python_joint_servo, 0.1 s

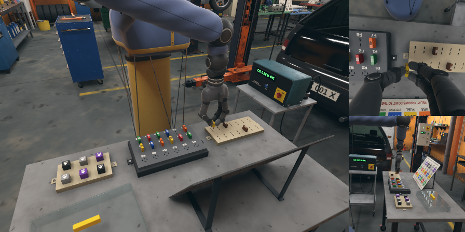R joints 97 19 -113 107 -65 -1 88, 686 27 115, 1 6 -100, 3 100 6, 2, tips 0 -13 176, 15 12 178, -15 12 178. Torso joints 827. Base. Camera 1257 -403 620, -75 33 -57, 40 92 0
arm.servo_j([1.685, 0.335, -1.966, 1.859, -1.138, -0.011, 1.531])
arm.gripper.move(0.002)
arm.move_thumb(0.000, -0.013, 0.176)
arm.move_index(0.015, 0.012, 0.178)
arm.move_middle(-0.015, 0.012, 0.178)
torso.move(0.827)
base.move(0.000, 0.000, 0.000)

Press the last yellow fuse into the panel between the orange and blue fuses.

arm.servo_j([1.700, 0.426, -1.980, 1.949, -1.139, -0.020, 1.522])
arm.gripper.move(0.000)
arm.move_thumb(0.000, 0.015, 0.161)
arm.move_index(0.015, -0.009, 0.167)
arm.move_middle(-0.015, -0.009, 0.167)
